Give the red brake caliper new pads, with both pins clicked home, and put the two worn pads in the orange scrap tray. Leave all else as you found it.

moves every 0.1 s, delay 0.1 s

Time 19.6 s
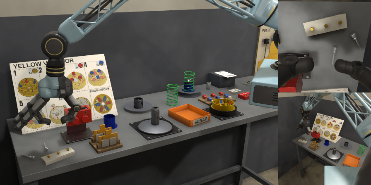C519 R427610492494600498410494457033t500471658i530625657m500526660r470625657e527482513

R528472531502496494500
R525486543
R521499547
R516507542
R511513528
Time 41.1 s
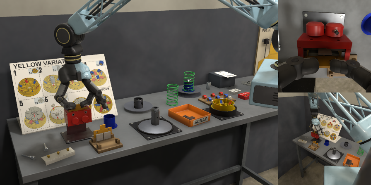C519 R441608516504600500589496546015t500479657i530596675m500518660r470596675e532479485

R500502501t500499500m500499500
Rm500500501
Rt500499500m500500499
Rm500500499
Rt500497500m500502499
Rt500493500i500509495m500507499r500509495
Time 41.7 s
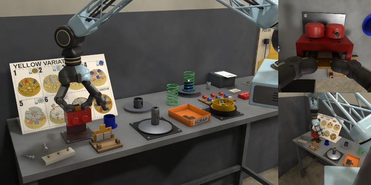C519 R441610517504600500589496546020t500477657i530597675m500520660r470597675e532480485

Rt500491501i500517490m500509500r500517490
Rt500494500m500506500
Rt500499501i500516489r500516489
Ri500513490r500513490
Ri500510492m500499500r500510492
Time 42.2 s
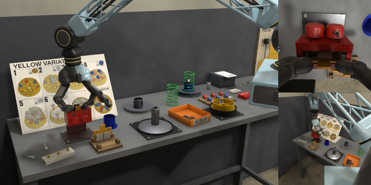C519 R441610517504600500589496546034t500470657i530614666m500527660r470614666e532480485

Rt500501500i500506495r500506495
hold
hold
R500493500i500501499r500501499
R500487501
R497484506500500502500
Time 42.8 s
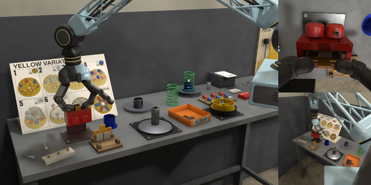C519 R441608517504600500589496546032t500471658i530624657m500526660r470624657e532479485

R494488512500500504500
R494500513
R496512509499500502500
R498517504
R499513501
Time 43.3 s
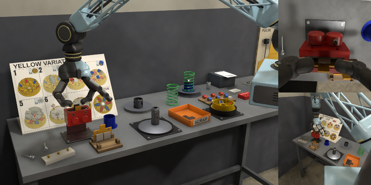C519 R439608521500600499589500546032t500471658i530624657m500526660r470624657e532478487

R501506500
hold
hold
Rt500501500m500499501
Rt500505500m500496501
R500501500
